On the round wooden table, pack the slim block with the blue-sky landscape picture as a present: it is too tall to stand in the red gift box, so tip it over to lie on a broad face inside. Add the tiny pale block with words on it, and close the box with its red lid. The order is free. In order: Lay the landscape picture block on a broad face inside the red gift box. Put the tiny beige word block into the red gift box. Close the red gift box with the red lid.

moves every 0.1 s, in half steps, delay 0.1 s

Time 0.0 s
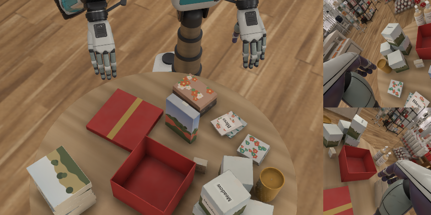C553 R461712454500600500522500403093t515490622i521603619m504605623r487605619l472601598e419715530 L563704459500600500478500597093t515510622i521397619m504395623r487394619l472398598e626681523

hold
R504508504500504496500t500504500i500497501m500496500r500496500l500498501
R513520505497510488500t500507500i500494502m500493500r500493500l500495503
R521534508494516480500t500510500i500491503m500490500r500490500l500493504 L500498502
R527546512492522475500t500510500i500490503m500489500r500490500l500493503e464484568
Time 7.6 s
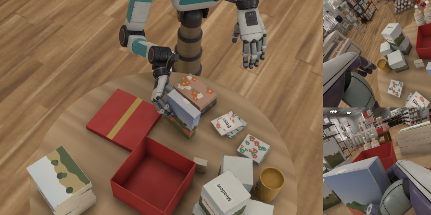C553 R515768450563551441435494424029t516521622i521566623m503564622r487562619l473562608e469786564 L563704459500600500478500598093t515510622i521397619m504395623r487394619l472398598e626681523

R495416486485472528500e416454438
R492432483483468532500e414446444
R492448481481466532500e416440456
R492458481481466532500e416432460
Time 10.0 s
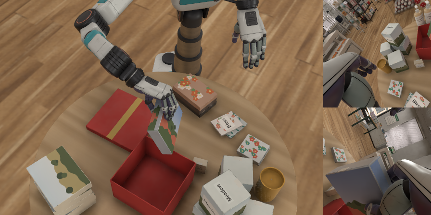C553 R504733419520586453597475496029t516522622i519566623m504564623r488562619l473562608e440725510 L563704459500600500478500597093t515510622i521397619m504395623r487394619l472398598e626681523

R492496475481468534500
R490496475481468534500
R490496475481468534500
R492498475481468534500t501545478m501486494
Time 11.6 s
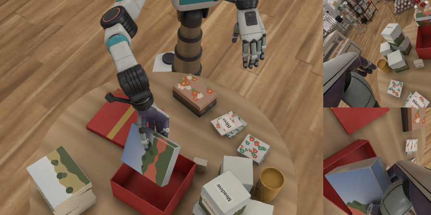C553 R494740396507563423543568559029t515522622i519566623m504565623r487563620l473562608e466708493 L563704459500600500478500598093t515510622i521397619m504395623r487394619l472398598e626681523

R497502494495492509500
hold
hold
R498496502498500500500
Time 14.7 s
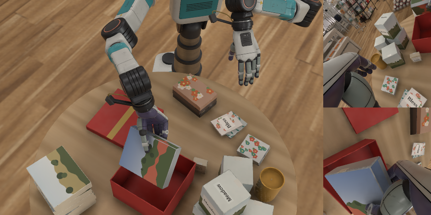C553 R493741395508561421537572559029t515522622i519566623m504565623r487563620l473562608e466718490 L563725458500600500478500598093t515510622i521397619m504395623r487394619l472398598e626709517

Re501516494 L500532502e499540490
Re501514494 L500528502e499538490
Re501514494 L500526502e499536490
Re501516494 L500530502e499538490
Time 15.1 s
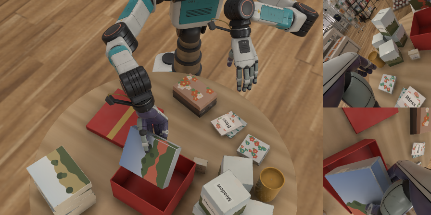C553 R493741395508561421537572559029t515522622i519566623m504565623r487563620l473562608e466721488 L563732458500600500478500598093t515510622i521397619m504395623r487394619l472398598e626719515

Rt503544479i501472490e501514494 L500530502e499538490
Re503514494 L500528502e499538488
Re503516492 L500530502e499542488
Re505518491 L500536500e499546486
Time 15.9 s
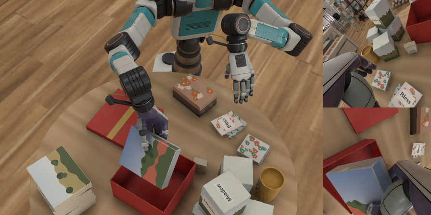C553 R493741395508561421537572559028t515522622i516566623m504565623r487562620l473562608e468729485 L563748458500600500478500597093t515510622i521397619m504395623r487394619l472398598e625738510

Re507514491 L500534502502500500500e499544486
Re507514491 L500534502e501540486
Re509518491 L500534502e503538486
Re511518491 L500534502e505536487
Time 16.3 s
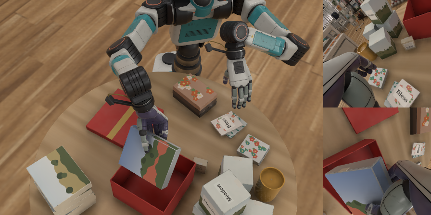C553 R493741395508561421537572559029t515522622i518566623m505565623r488563620l473562608e469733483 L563756458500600501478499597093t515510622i521397619m504395623r487394619l472398598e625748507

R500496502e511514491 L500530502e505530489
Re509512493 L500528502e507526491
Re510510495 L500526502e507522491
Re508510495 L500524502e505520493
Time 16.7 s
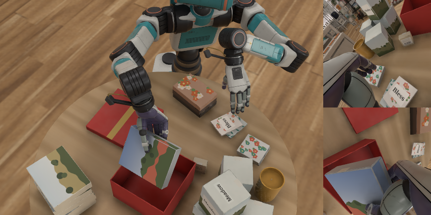C553 R493741395508561421537572559029t515522622i518566623m505565623r488563620l473562608e472736482 L563763458500600501478499597093t515510622i521397619m504395623r487394619l472398598e626755504

R500498502e508508495 L500520502e506518495
Re506506497 L498516504498500500500e506516495
R500502500 L500516502
Re506504497 L500512500e502510496
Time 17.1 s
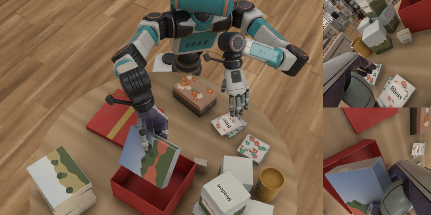C553 R493741395507561421537572559029t515522622i518566623m505565623r488563620l473562608e473738481 L563768458500600500478500597093t515510622i521397619m504395623r487394619l472398598e627759503

L498508504
L500506502
hold
hold
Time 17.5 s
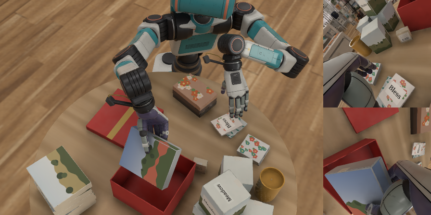C553 R494741395508561421537572559029t515522622i518566623m505565623r488563620l473562608e474739480 L563769459500600500478500597093t515510622i521397619m504395623r487394619l472398598e628760502

R500500500 L500502500
R498500500 L498500500
R498496502
R500498500 L500498500
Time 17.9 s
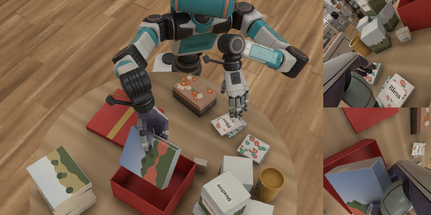C553 R493741395507561421537572559029t515522622i518566623m505565623r488563620l473562608e474739480 L563769459500600500478500597093t515510622i521397619m504395623r487394619l472398598e628760502

R501508492499496506500
R502520484499494514500 L502500504
R504540480498494516500
R502556480496494516500
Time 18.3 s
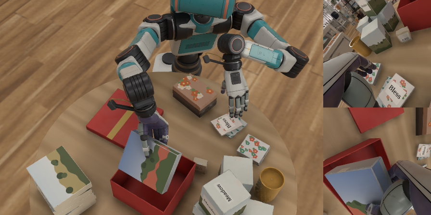C553 R494745392506561421530574560029t515522622i518566623m505565623r488563620l473562608e477739480 L563769459500600500478500598093t515510622i521397619m504395623r487394619l472398598e628760502

R497574486493496513500 L498498500
R499580494491500509500t501544479m500485493r500495498
R498580500491500507500
R500576502490500505500
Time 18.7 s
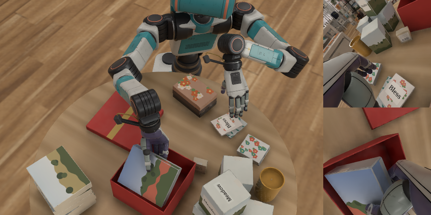C553 R494762389502557418522580556029t514522622i518566623m504565623r487563620l473562608e469752478 L563769459500600500478500597093t515510622i521397619m504395623r487394619l472398598e628760502

R500568500490500505500
R498560500492500505500
R498548502492500505500
R498538502492498505500
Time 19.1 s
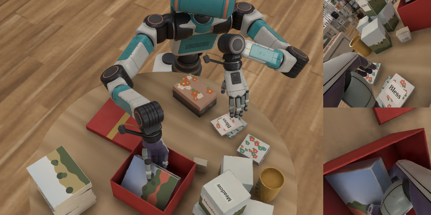C553 R493778388499552414519584551029t513522622i517566623m503565623r487563619l473562608e461764479 L563769459500600500478500597093t515510622i521397619m504395623r487394619l472398598e628760502

R500528502l499499500
R500520502496500500500
R500508502
hold
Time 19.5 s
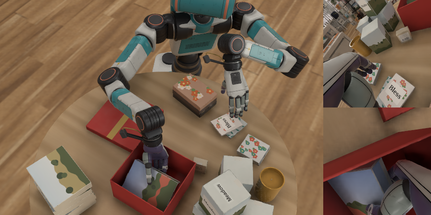C553 R493784388499548412517586547029t513522622i517566623m503565623r487563620l472562608e457769481 L563769459500600500478500597093t515510622i521397619m504395623r487394619l472398598e628760502

hold
R500498500502500500500t502537485i503475492m500488495r500496499
R500500500504500498500t500515496i501491498m500495498r500498500l499500500
R500500502506500495500t499500500i499500500m501500500r500501500l500501500
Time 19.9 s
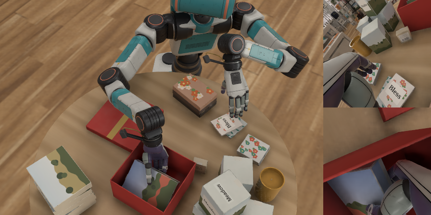C553 R493784388499549413517586548029t513521622i521566623m503565623r487564620l472562608e457769481 L563769459500600500478500598093t515510622i521397619m504395623r487394619l472398598e628760502

R500500504506500495500t500500499i497501500m501501500
R500500502506500495500t501500500i499501500m500501500r500501500l501501500 L500500500
R502500502507502493500i499501500m500501500 L500500500
R502500504509502491500t501499500i499503500m500503500r500502500l500503500
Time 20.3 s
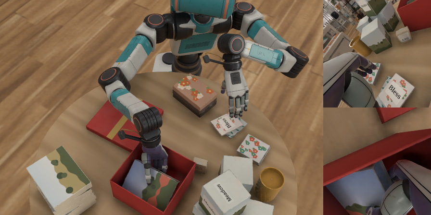C553 R493784389500553415521583552034t512518622i518567623m503567623r487565620l472565608e458769481 L563769459500600500478500597093t515510622i521397619m504395623r487394619l472398598e628761502

R502500504511500491500t501498500i500506500m500506500r500508499l500506500
R500500504511500491500t502497500i502508500m500509500r501510499l501510499 L500498502
R500502504511502489500t502496500i502510500m500510500r501512500l501515498
R499502506513504489500t501495500i502511500m500511500r501511500l501513497
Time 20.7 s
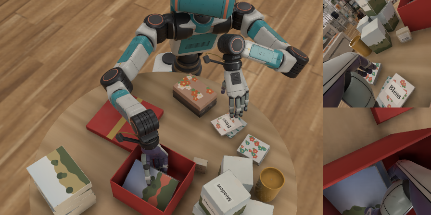C553 R494785390504559420526577558044t514516622i519575623m503574623r487574619l472575608e460768479 L563769459500600500478500597093t515510622i521397619m504395623r487394619l472398598e628761502

R499502506513502489500t501493500i502513500m500511500r500511500l501515496
R501502506513502489500t500491500i502514499m500511500r500511500l500509497
R503502506513502487500t500490500i502515497m501511500r500511500l499508497
R503502508513500487500t500492500i502512497m501509500r500509500l499505498
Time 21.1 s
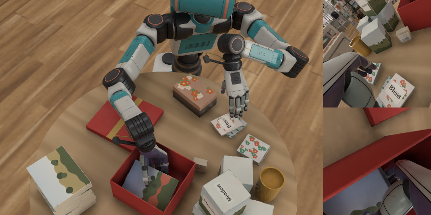C553 R494786391508567426534568565069t515507622i521593622m503588623r488588620l473591604e462767478 L563769459500600500478500597093t515510622i521397619m504395623r487394619l472398598e628761502

R503502508513500489500i501507498
R503502508513502489500r500502500
R503502508513502489500i499496501m499498500
R503504508513502491500i499493502
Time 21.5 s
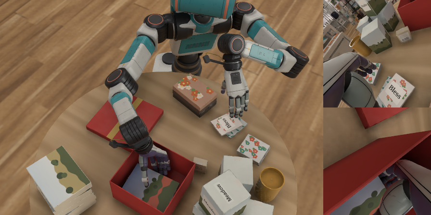C553 R495787393514573433541558571084t515501622i522602620m504596623r488596619l472595602e465767477 L563769459500600500478500597093t515510622i521397619m504395623r487394619l472398598e628761502

R503504508511502491500
R503504508509502491500
R501506508509502491500
R503504508509500491500
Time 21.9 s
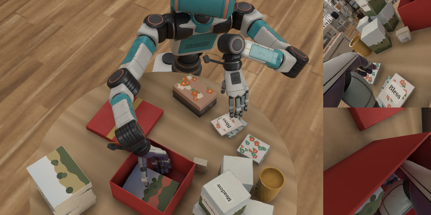C553 R495789394518577439546548575080t515500622i522595621m504594623r488596619l472595602e467766477 L563769459500600500478500597093t515510622i521397619m504395623r487394619l472398598e628761502

R503498508509500493500
R496476504502500498500m501502499
R490452503494500503500
R484432503491502507500
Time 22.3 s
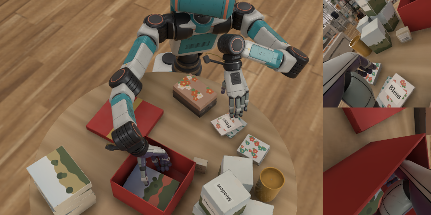C553 R495786395521578442547544576080t515500622i522595622m504595623r488596619l472595602e469764476 L563769459500600500478500597093t515510622i521397619m504395623r487394619l472398598e628761502

R480422504489502509500e494454505
R480418504489500507500e497448508
R480420502489500507500m499499500
R484426501489500507500
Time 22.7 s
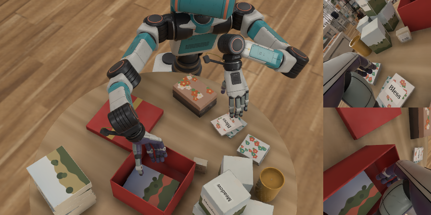C553 R491769396517574435545553572080t515500622i522595622m505596622r488596619l472595602e468755478 L563769459500600500478500597093t515510622i521397619m504395623r487394619l472398598e628761502

R486438501490500505500
R486448501492500505500
R490458503494500505500
R496476502
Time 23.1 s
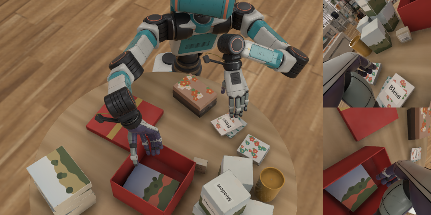C553 R487755396514570430543559568080t515500622i522595622m504595622r488596619l472595602e471746479 L563769459500600500478500597093t515510622i521397619m504395623r487394619l472398598e628761502

R498492500
hold
hold
hold
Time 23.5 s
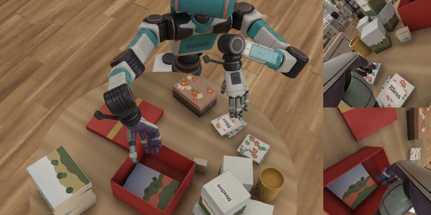C553 R487754396513570430543560568080t515500622i522595622m504595622r488596619l472595602e472743479 L563769459500600500478500597093t515510622i521397619m504395623r487394619l472398598e628761502

hold
hold
R502498502
hold
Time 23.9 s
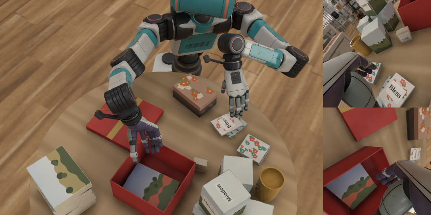C553 R487754396514570430542560568080t515500622i522595622m504595622r488596619l472595602e472743479 L563769459500600500478500597093t515510622i521397619m504395623r487394619l472398598e628761502

R498500498
hold
hold
R503484512500504498500
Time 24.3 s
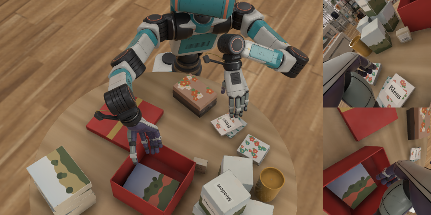C553 R487754395513570430543560568080t515500622i522595622m504595622r488596619l472595602e472743479 L563769459500600500478500597093t515510622i521397619m504395623r487394619l472398598e628761502

R510468523502510496500
R519462528505518491500
R529464527507526487500
R540482518508534483500
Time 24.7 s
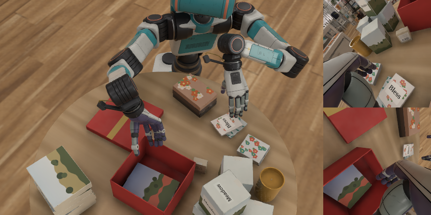C553 R490748400509571430552556564080t515500622i522595622m504595622r488596619l472595602e470743480 L563769459500600500478500597093t515510622i521397619m504395623r487394619l472398598e628761502

R551500509510538479500
R557514503510540479500
R558522501510542479500e491532493
R558524501510542479500
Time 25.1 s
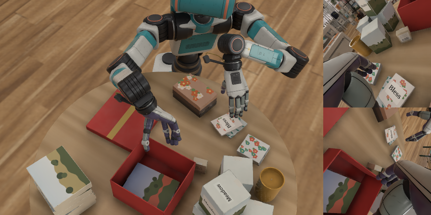C553 R501749402500576434577542548080t515500622i522595622m504595622r488596619l472595602e468748479 L563769459500600500478500597093t515510622i521397619m504395623r487394619l472398598e628761502

R556526501510542479500
R558528503510542479500
R559530507510540479500
R559530509510540479500
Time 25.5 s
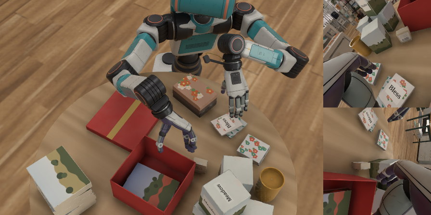C553 R514755403491581442594526522080t515500622i522595622m504595622r488596619l472595602e467756478 L563769459500600500478500597093t515510622i521397619m504395623r487394619l472398598e628761502

R555530509510540479500
R551528509508536481500
R547526510506532483500
R541522510507528485500
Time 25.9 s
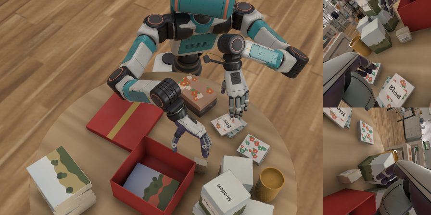C553 R526762405488586451599511495080t515500622i522595622m504595622r488596619l472595602e467764477 L563769459500600500478500597093t515510622i521397619m504395623r487394619l472398598e628761502

R535520509507524487500
R531516507505520489500
R525514506503518492500
R518510504503514494500e500504500
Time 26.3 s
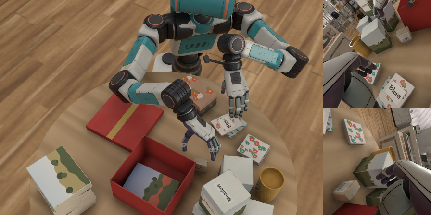C553 R534767407488590457597503477080t515500622i522595622m504595622r488596619l472595602e469768476 L563769459500600500478500597093t515510622i521397619m504395623r487394619l472398598e628761502

R513508505504508496500
R506502503502504496500
R502500502500502498500
hold
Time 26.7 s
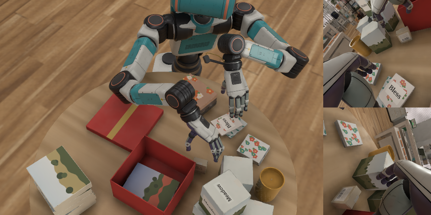C553 R536768407488591460596500471080t515500622i522595622m504595622r488596619l472595602e469769476 L563769459500600500478500597093t515510622i521397619m504395623r487394619l472398598e628761502

hold
R500498500
hold
R502498500e494490503
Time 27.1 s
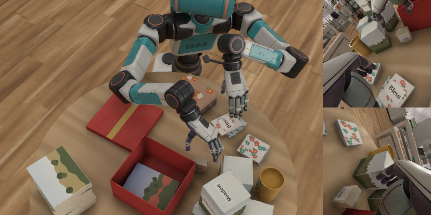C553 R536768407488591460596500471080t515500622i522595622m504595622r488596619l472595602e468769476 L563769459500600500478500597093t515510622i521397619m504395623r487394619l472398598e628761502

Re486474505
R500498502e479466510
Re479462510
R498498502e479462512
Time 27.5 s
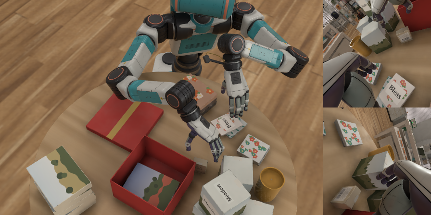C553 R536768407488591460596500471080t515500622i522595622m504595622r488596619l472595602e466764477 L563769459500600500478500597093t515510622i521397619m504395623r487394619l472398598e628761502

Re483462512
Re483462514
hold
Re494490505
